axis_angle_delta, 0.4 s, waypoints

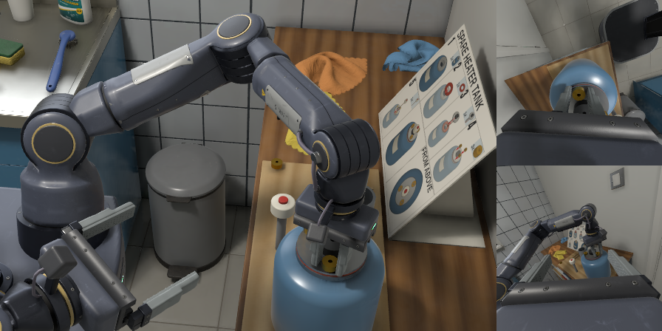R 299 -138 1173, 63 77 -14, 74 -64 -21, 110. L 520 32 980, 0 0 -100, -91 41 0, 30. Base. Camera 448 -664 1773, -6 75 -66, 100 10 2

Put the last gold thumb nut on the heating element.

right position: 0.0 0.0 0.0; rotation: -0.31 -0.95 0.01 0.1
left position: 0.0 0.1 1.6; rotation: 0.01 0.03 1.00 0.4
base: 0.0 0.0 0.0
